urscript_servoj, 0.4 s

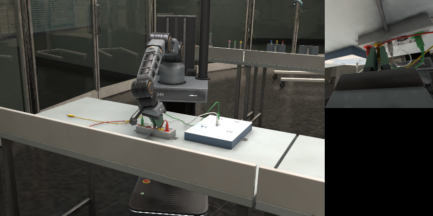R joints 5 68 52 14 87 -156, 590 -6 71, -42 27 -87, -55 -84 0, 10. Torso joints 544. Base. Camera 2110 188 598, -95 -11 -29, -12 99 1
servoj([0.0951, 1.1875, 0.9143, 0.2359, 1.5151, -2.7244])
rq_move(227)
set_torso([0.544])
set_base([0.000, 0.000, 0.0000])

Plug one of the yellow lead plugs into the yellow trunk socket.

servoj([0.0943, 1.2222, 0.8875, 0.2340, 1.5069, -2.7243])
rq_move(255)
set_base([0.000, 0.000, 0.0003])
